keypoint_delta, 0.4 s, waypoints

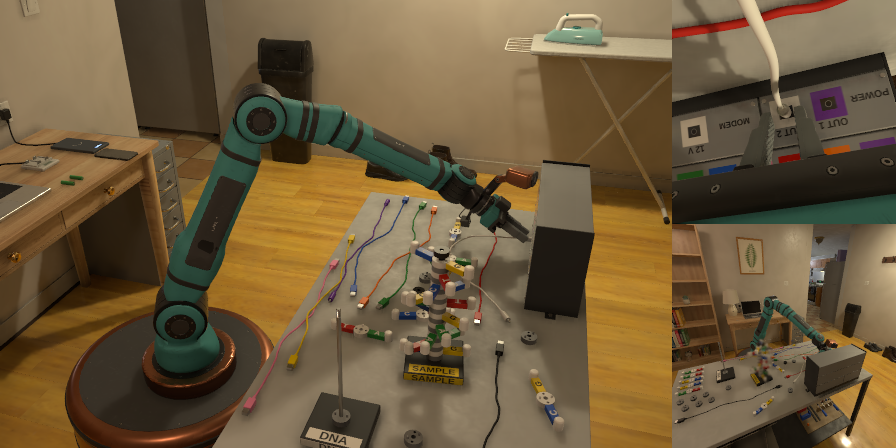R 476 839 1432, 79 56 -26, 32 0 95, 24. Base. Camera 897, -1 49 87, 100 2 0

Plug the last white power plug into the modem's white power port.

R467462430445501439476501421 B500500500
